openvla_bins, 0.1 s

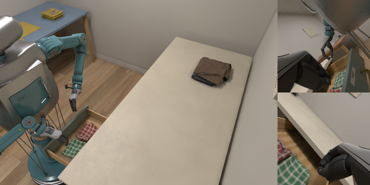R -451 296 1187, 23 73 64, 93 2 -35, 9, tips 19 48 121, 21 72 125, 4 72 125. L -437 117 1351, 4 98 19, -6 -18 98, 0, tips 14 -39 124, 21 -48 125, 4 -49 125. Base. Camera 1852, 0 -71 -71

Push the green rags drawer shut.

128 128 128 128 128 128 24 128 128 128 128 128 128 128 128 128 122 130 136 118 124 122 0 128 128 128 128 127 128 128 128 128 128 128 128
